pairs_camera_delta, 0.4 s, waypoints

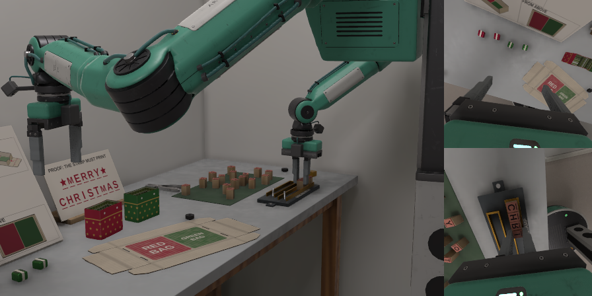R 236 94 1836, 0 98 19, 86 10 -50, 20. L -319 28 1195, 1 98 19, 35 -18 92, 110. Base. Camera 486, -1 -98 -19

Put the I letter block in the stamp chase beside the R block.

R: position x=+0 y=+3 z=+1 rotation rx=+0.0 ry=+0.1 rz=-0.2 grip=-20 | L: position x=+0 y=+0 z=+0 rotation rx=+0.1 ry=+0.0 rz=+0.1 | base forward=+0 left=+0 turn_left=+0.0
